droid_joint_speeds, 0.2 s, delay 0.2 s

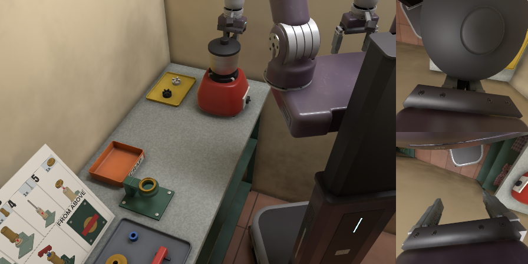R joints -29 -3 23 139 0 22 30, 245 -85 280, 0 0 -100, 0 100 0, 94. L joints 10 35 18 96 -9 38 -32, 436 275 207, -12 7 -99, 49 87 0, 22. Torso joints 823. Base. Camera -675 501 899, 71 -6 -71, -12 -99 -4

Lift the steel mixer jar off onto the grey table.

[0.00, 0.00, 0.00, 0.00, 0.00, 0.00, 0.00, 0.00, 0.00, -0.19, -0.08, 0.06, 0.04, 0.20, -0.04, 1.00, 0.000, 0.000, 0.000, 0.00]
